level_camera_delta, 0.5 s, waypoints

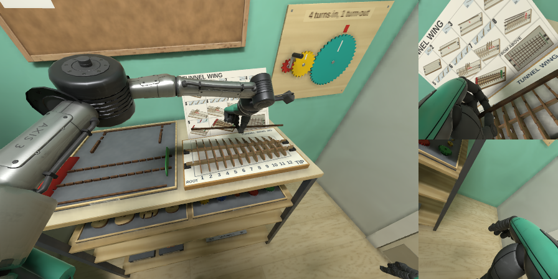R 479 569 21, 0 100 0, 26 0 96, 96, tips 15 -12 123, 21 106 124, 4 106 125, -13 107 122, -28 104 102. L 93 315 443, -10 99 3, 21 5 -98, 0, tips 18 -36 106, 19 -53 108, 7 -45 64, -10 -43 58, -22 -42 52. Base. Head 15 30. Camera 1281, -3 63 78, 100 4 0

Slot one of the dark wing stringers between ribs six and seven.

R500500500t500500500i500500500r500500500 L515529419512489503501t501496498i500504498m500500500r500500500l501501501 B500500500
